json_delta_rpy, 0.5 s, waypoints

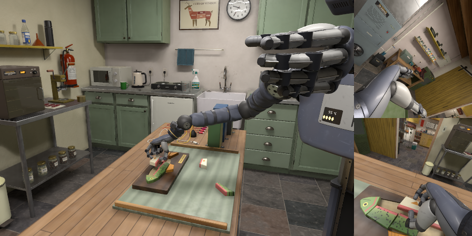R 367 -627 882, 32 22 -92, 62 -78 3, 18, tips 17 23 107, 18 68 108, 7 44 67, -10 42 59, -21 41 54. L 572 78 1370, 77 -63 -1, -63 -77 12, 96, tips 15 12 123, 21 -106 124, 4 -106 125, -13 -107 122, -28 -104 102. Base. Camera 826 288 1358, -51 -82 -26, -85 53 1

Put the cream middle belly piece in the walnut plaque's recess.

{"right": {"position": {"x": -0.2, "y": -0.3, "z": -9.7}, "rotation": {"roll": 0.8, "pitch": -0.7, "yaw": -0.5}, "grip": 0.15, "thumb": {"thumb_x": -0.2, "thumb_y": 1.7, "thumb_z": -1.0}, "index": {"index_x": 0.5, "index_y": -3.8, "index_z": -1.3}, "middle": {"middle_x": 0.0, "middle_y": 0.0, "middle_z": 1.3}, "ring": {"ring_x": 0.0, "ring_y": -0.7, "ring_z": 1.5}, "little": {"little_x": 0.0, "little_y": -1.0, "little_z": 1.3}}, "left": {"position": {"x": 0.0, "y": 0.3, "z": 0.0}}}
